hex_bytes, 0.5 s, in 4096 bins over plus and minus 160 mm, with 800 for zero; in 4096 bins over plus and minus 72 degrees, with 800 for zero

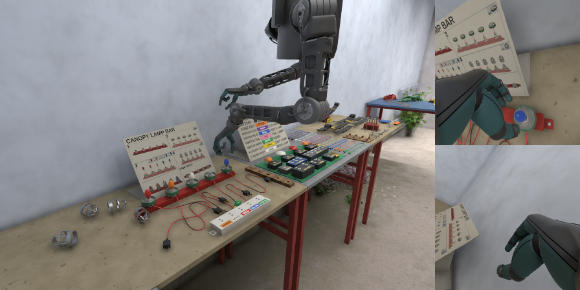R 30 261 1460, -57 81 -12, -79 -58 -19, 16, tips 15 25 125, 15 69 126, 7 44 74, -10 40 66. L 33 449 1206, 17 98 -3, 97 -18 -17, 42, tips 15 -18 124, 24 -75 125, 6 -75 125, -10 -41 66. Base. Camera 588, -1 32 95, 100 2 0

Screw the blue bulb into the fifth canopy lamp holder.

800800800800800800D4A8008008008008008008008008008008008008007F48327EB80E7C9A3E8007DA801800817806800818807800800800800800800
